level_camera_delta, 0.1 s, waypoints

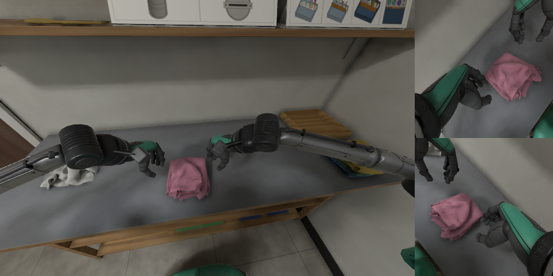R 36 374 286, -12 99 -7, -50 0 86, 29, tips 15 25 124, 21 69 125, 4 69 125, -12 70 121, -28 71 109. L -155 376 261, 13 99 -4, -25 -1 -97, 29, tips 15 -25 124, 21 -69 126, 4 -69 125, -13 -70 121, -28 -71 109. Base. Head -9 34. Camera 1282, 1 68 74, 100 -2 0

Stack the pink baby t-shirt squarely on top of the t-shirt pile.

R497500503500500500503t500497500i500503500m500503500r500503500l500504500 L501500503500500498503t500503500i500497499m500497500r500497500l500497500 B500500500 E499500
